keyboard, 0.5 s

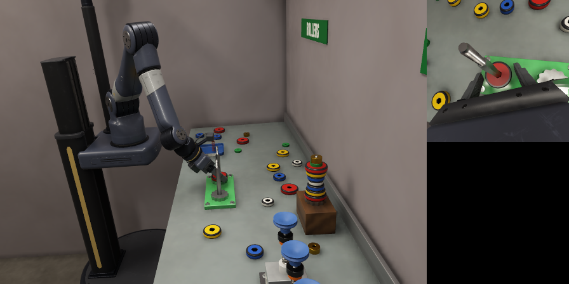R -26 537 1071, 60 76 24, 37 0 -93, 70. Base. Camera 580, -3 36 93, 100 9 0

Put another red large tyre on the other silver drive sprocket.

> a1 r55 w1 q2
